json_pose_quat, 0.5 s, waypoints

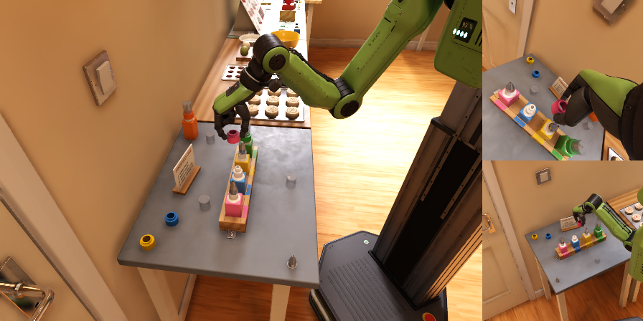R 537 -219 190, -4 3 -100, 96 -29 -5, 19, tips 15 22 124, 15 67 126, 6 45 63, -10 43 55. Base. Camera 738 396 657, -26 -71 -65, -93 36 -2
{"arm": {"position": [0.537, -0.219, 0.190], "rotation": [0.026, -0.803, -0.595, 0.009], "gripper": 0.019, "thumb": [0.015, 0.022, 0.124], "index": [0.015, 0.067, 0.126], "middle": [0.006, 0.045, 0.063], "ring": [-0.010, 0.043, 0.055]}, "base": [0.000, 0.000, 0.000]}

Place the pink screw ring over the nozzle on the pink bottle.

{"arm": {"position": [0.575, -0.117, 0.178], "rotation": [0.006, -0.663, -0.749, 0.001], "gripper": 0.004, "thumb": [0.017, 0.040, 0.120], "index": [0.018, 0.049, 0.121], "ring": [-0.010, 0.043, 0.056]}}
